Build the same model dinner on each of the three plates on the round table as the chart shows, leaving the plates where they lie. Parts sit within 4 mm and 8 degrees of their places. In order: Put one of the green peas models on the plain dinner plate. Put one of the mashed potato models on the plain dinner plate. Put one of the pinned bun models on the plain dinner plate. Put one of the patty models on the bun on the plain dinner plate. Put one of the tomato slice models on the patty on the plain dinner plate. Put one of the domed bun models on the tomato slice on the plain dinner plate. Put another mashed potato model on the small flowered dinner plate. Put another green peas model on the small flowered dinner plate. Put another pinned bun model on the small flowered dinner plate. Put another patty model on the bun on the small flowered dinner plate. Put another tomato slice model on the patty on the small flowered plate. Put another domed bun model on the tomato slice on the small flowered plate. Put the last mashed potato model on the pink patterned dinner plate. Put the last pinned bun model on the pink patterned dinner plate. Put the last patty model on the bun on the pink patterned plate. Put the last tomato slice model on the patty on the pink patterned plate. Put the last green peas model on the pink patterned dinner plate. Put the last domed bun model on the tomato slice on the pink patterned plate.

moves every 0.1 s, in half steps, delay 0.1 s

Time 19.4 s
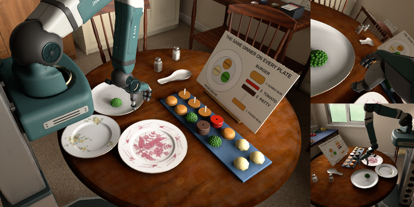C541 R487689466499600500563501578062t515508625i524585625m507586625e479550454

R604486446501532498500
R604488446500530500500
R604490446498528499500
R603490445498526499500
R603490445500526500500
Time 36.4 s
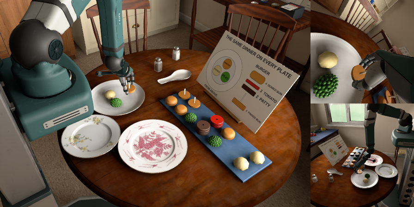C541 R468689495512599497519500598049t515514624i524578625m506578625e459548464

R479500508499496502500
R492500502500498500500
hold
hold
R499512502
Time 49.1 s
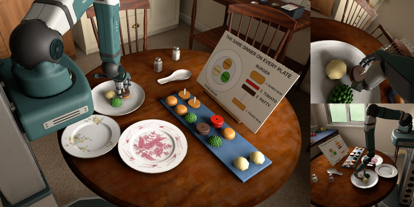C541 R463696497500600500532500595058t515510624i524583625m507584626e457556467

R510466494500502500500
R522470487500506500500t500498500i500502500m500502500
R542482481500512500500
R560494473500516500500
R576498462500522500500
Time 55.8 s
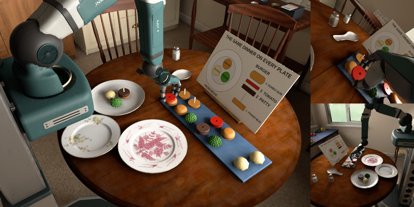C541 R513685475500600500571500570046t515515624i524576625m506577625e489545443

R404502552499474502500
R404500552499474502500
R404500552500474500500
R405500550502474501500
R409502548502476501500
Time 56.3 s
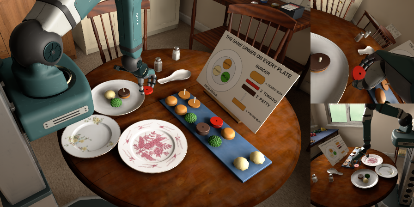C541 R489685488501600500552500585046t515515624i524576625m506577625e474544455

R419500543502478501500
R432500536500482500500
R451500527499488502500
R466500517499492502500
R480500509t499515497i500493499m500492498
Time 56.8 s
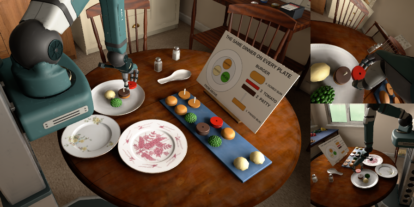C541 R471685497500600499538500593046t515515624i524576625m506577625e461545462

hold
hold
hold
R491500499500498500500
R481502496500496500500
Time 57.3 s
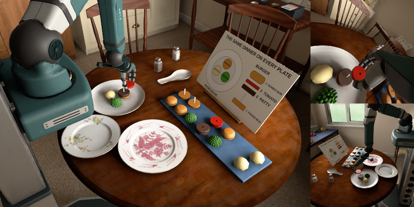C541 R469685498500600500536500593046t513515624i524575625m506577625e460545462

R477504496500496500500
R479504497500496500500t502515498
R481508496500496500500
R483510497500496500500
R488514497
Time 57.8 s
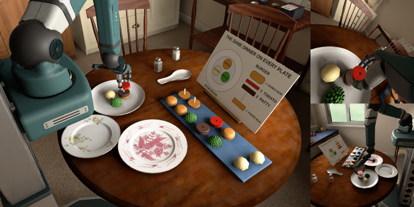C541 R464687497500600500533500595046t514515624i524575625m506577625e457546464

R496516500
R500510500
hold
hold
R500510500
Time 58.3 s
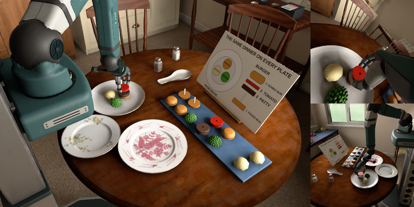C541 R463689497500600500532500595046t514515624i524575625m506577625e456548465

R500520500
R501522498
R500516500t501512499i499495499m500494499
R500508500t500504500i500498500m500498500
Rt500499500i500501500m500501500
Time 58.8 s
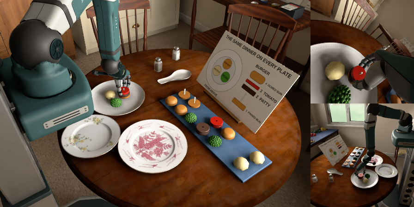C541 R463694497500600500532501595047t514515624i524576625m506577625e457552466

Rt500497500i500503500m500503500
Rt500495500i500505500m500505500
Rt501494500i500508500m500507500
Rt501497500i500506500m500505500
Rt501500500
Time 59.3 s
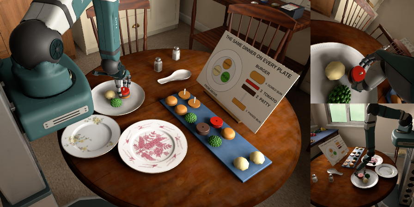C541 R463694497500600500532500595059t515509624i524582625m506583626e457553467

hold
hold
R500486500
R503472499
R511468493501502498500
R523472486500506500500t500499500i499501500m500501500
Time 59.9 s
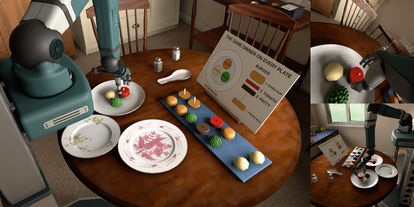C541 R464690497500600500532500595060t515509624i524584625m506584626e457550466

R542484476500512500500
R563496465500518500500
R579502454500524500500t500499500
R589504448500526500500
R594502444500528500500
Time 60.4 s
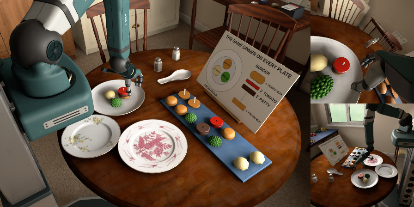C541 R479687488500600500547500588062t515508624i523585625m506585626e466546460

R597498443500528500500
R599496443500528500500
R599496443498528499500
R598496442498526499500
R598496442501526498500
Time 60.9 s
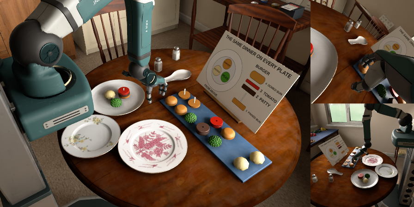C541 R504687474499600500568500573062t515508624i523585625m506585626e483546449

R598498442501526498500
R598500442500526500500
R598500442500524500500
R598500442498524499500
R598500442498522499500
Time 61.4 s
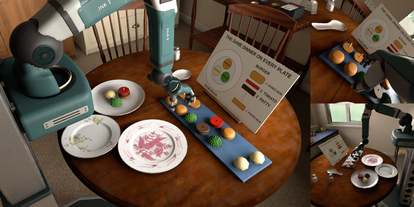C541 R530686459500600500584500555062t515508624i523585625m506585626e496546435

R596500441498520499500
R596500441501520498500
R595500442501520498500
R595504442500518500500
R591506445500516500500
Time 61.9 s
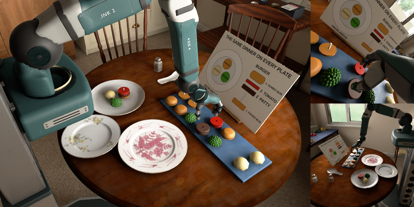C541 R555687444500600500593500538062t515508624i523585625m506585626e505549421

R578508451500514500500
R565510457501512498500
R546510469499508497500
R531508479
R516504489500502500500
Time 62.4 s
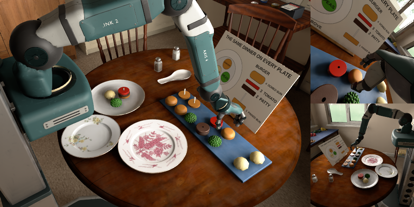C541 R573689434500600500596500528062t515508624i523585625m506585626e510556412

hold
hold
hold
R498512499
R498524499
R500532500
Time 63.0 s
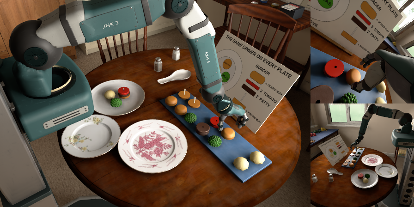C541 R574691433500600500596500527062t515508624i523585625m506585626e511558411

R500532500
R500526500
R500518500
R500510500
hold
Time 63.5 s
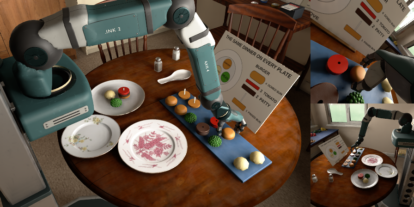C541 R574698433500600500596500527062t515508624i523585625m506585626e512565412

hold
Rt500506500i500495500m500495500
hold
Ri500495500m500495500
Rt500504500i500495500m500495500
Rt500504500i500495500m500494500
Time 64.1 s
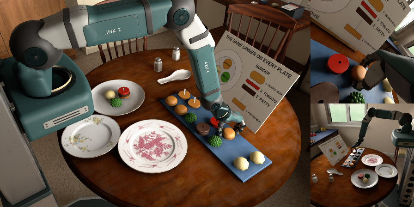C541 R574698433500600500596500527052t515513624i523580625m506580626e512565412

Rt500499500i500499500m500499500
Rt500505500i500499500m500498499
Rt501512499i500497500m500496499
Rt501516498i500494499m500494498
Rm500493498
Rt500515498i499492499m500491498
hold
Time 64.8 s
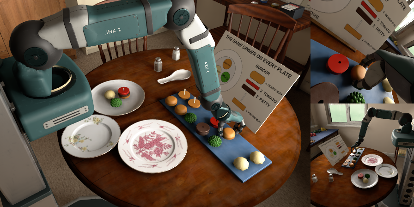C541 R574698433500600500596500527048t516515624i524578625m507579625e512565412

hold
R498486499t501515498
R495470501
R480462514500496500500
R463462527500492500500
R442466540500488500500
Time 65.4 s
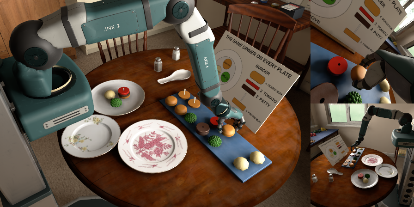C541 R572693434500600500596500528048t515515624i524578625m507578625e511560412

R423470552500486500500
R412476557500484500500
R409484560499482502500
R406492560499480502500
R406494560500480500500
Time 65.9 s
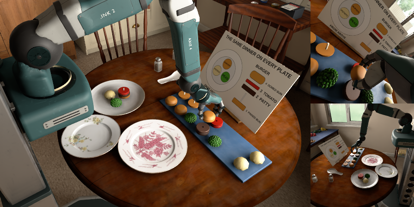C541 R552686447500600500591500541048t515515624i524578625m507578625e504549422

R406496560500478500500
R406498560500478500500
R405502562501478503500
R405502562501476503500
R403500561500474500500
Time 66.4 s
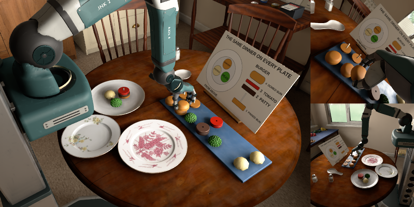C541 R527685462500600500581500559048t515515624i524578625m507578625e495545435

R403498561500474500500
R405498562502474501500
R405500562502474501500
R403500561500472500500
R401500560499472502500
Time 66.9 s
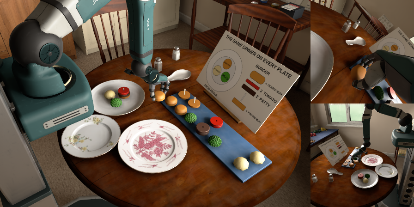C541 R502685478501600500564500576048t515515624i524578625m507578625e482544449

R404498559499474502500
R407498559502474501500
R417498553502476501500
R431500542500480500500
R448498532500486500500
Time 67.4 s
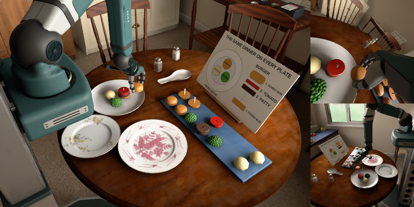C541 R478685493500600500544500590048t515515624i524578625m507578625e466544460

R464498521502492501500
R479500511502496501500
hold
hold
hold
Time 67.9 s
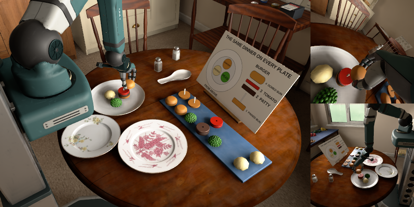C541 R470685498500600500537500593048t515515624i524578625m507578625e460544462

R491500499500498500500
R483502497500496500500
R479504497500496500500
R479504497500496500500
R480506495500496500500
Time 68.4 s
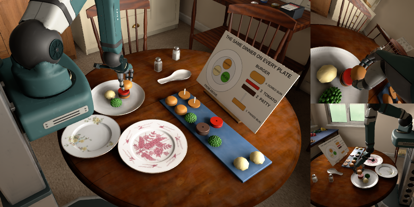C541 R466685497500600500534500594048t515515624i524578625m507578625e458545463

R481510496500496500500
R489514498
R497516501
R500510500
hold
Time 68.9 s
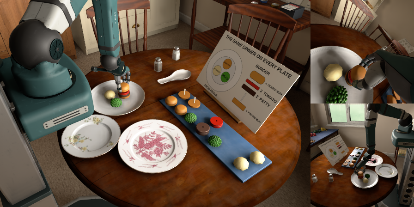C541 R463689497500600500532500595048t515515624i524578625m507578625e456548465

hold
R500508500
R500516500t501512498i499494499m500494499
Rt500504500i500498500m500498500
R500502500t500499500i500501500m500501500
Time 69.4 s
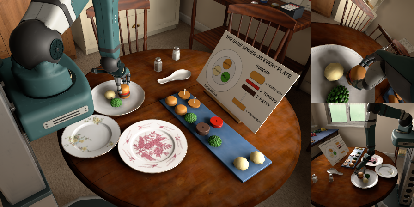C541 R463691497500600500532500595048t515515624i524578625m507578625e457550466

Rt500497500i500503500m500503500
Rt500496500i500505500m500505500
hold
Rm500502500
hold
hold
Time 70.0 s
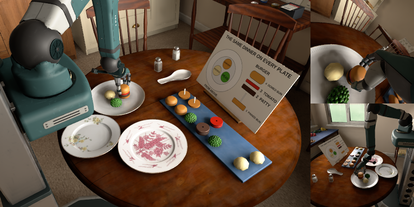C541 R463691497500600500532500595058t515510624i524583625m507583625e457550466

hold
R500486500t500501500
R503472499
R510466494500502500500
R520470486500506500500t500498500i500503500m500502500
R537482473500512500500
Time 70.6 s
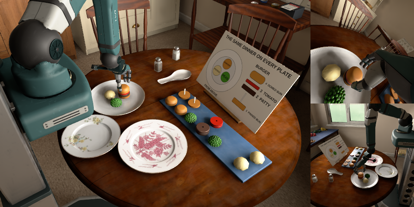C541 R465685496500600500533500594058t515510624i524583625m507583625e457545464

R555492463500516500500i500502500
R572500450500522500500
R583506442500526500500
R589506437498528499500
R592504436498528499500
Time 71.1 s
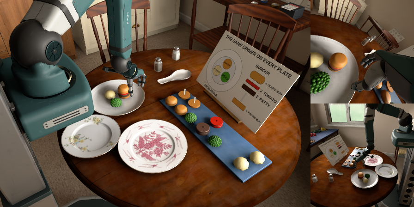C541 R482684484500600501551500586062t515509624i524585625m507585625e468543458

R593500434500530500500
R591500433500530500500
R591498433498528499500
R591498433498528499500
R591500433498528499500
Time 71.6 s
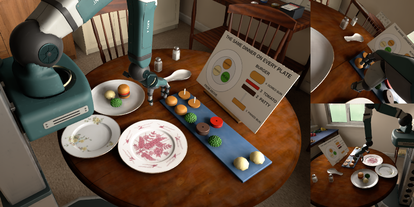C541 R505684467500600500572500570062t515509624i524585625m507585625e486544445

R592502431498528499500
R591500433501526498500
R591500433501526498500
R589502432498524499500
R589502432498524499500
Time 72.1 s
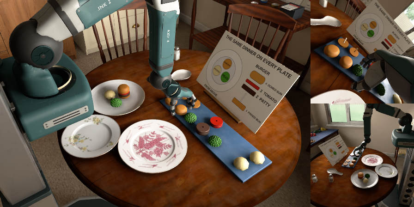C541 R529685450500600500587500549062t515509624i524585625m507585625e498544430

R589502432500522500500
R589502432500522500500
R589500432498520499500
R589500432498518499500
R589500432499518497500
